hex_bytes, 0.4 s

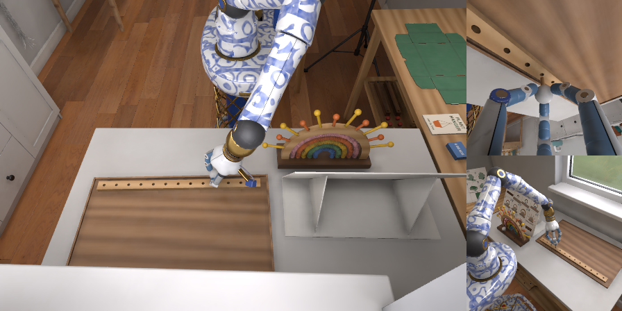R -86 762 493, -39 91 16, -89 -33 -31, 27, tips 0 -21 146, 18 10 146, -20 12 147. Base. Camera 836, -4 81 59, 100 4 0

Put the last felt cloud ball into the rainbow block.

53D7264E77328F554EEC48008397E47D77E57E38347E67E1800800800
